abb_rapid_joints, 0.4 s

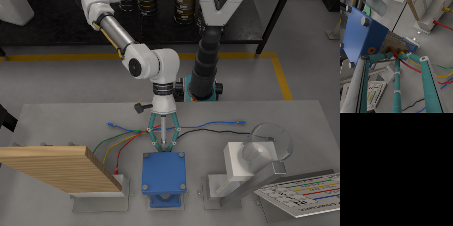R joints 110 49 -108 91 -105 56 46, 731 -221 1043, 63 4 -78, -78 -5 -63, 13, tips 0 -16 199, 8 8 199, -7 9 199. Torso joints 354. Base. Camera 980 -196 1738, -50 -2 -87, -4 100 0
MoveAbsJ [110.4,49.2,-108.0,91.2,-105.3,56.0,45.5], vmax, fine, tool0;
g_MoveTo 13.4;
Set_thumb [0.0,-16.5,199.4];
Set_index [7.9,8.4,198.8];
Set_middle [-7.0,8.8,199.0];
Set_torso [353.9];
Set_base [0.0,0.0,0.0];

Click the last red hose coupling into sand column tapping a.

MoveAbsJ [109.7,47.7,-107.4,88.0,-104.6,55.2,43.8], vmax, fine, tool0;
g_MoveTo 1.6;
Set_thumb [0.0,-16.4,199.2];
Set_index [-8.5,-2.3,192.5];
Set_middle [8.5,-2.2,192.4];
Set_base [0.1,0.0,0.0];
